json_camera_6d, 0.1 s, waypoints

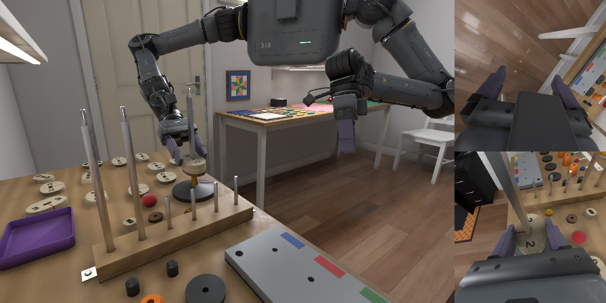R -92 14 602, 48 72 -50, -83 18 -53, 57. L 301 -10 584, 4 100 -5, -51 -3 -86, 94. Base. Camera 297, -2 -95 -31
{"right": {"position": [-0.092, 0.014, 0.602], "rotation": [0.289, -0.670, -0.684, -0.828, 0.183, -0.530], "gripper": 0.057}, "left": {"position": [0.301, -0.010, 0.584], "rotation": [0.858, -0.057, -0.511, -0.513, -0.027, -0.858], "gripper": 0.094}, "base": [0.000, 0.000, 0.000]}

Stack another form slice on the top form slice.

{"right": {"position": [-0.092, 0.014, 0.602], "rotation": [0.293, -0.669, -0.683, -0.823, 0.186, -0.536], "gripper": 0.072}, "left": {"position": [0.301, -0.010, 0.583], "rotation": [0.854, -0.057, -0.517, -0.519, -0.030, -0.854], "gripper": 0.094}, "base": [0.000, 0.000, 0.000]}
